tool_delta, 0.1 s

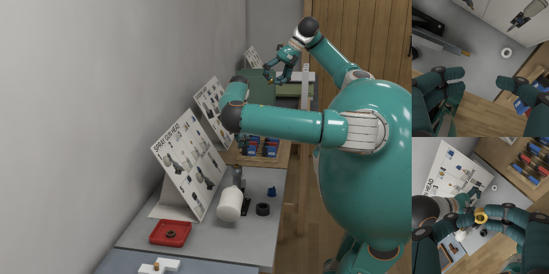R 223 356 1429, -56 83 5, 75 49 44, 12, tips 0 -16 130, 12 13 131, -12 13 130. L 101 578 1356, 0 100 0, -18 1 98, 41, tips 0 30 129, 12 -28 130, -12 -28 130. Base. Camera 739, -2 37 93, 100 5 0

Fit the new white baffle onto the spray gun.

R500500500500500500488t500506498i500493496m500494496 L493537537499500505501t500501500i500500500m500499500 B500500500
